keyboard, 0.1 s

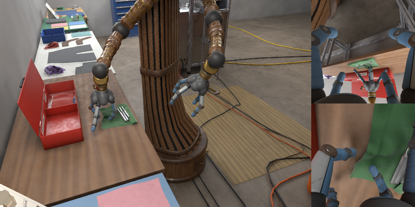R -317 719 1088, -9 100 2, 97 9 -21, 51, tips 0 -35 179, 141 0 162, 0 35 179, -141 0 162. L 132 626 1071, -50 86 9, 47 36 -81, 160, tips 0 89 179, 90 0 179, 0 -90 179, -90 0 179. Base. Camera 1599, -2 51 86, 100 3 0

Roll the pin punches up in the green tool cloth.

R> f3 x7 middle 0 1 1 L> x1
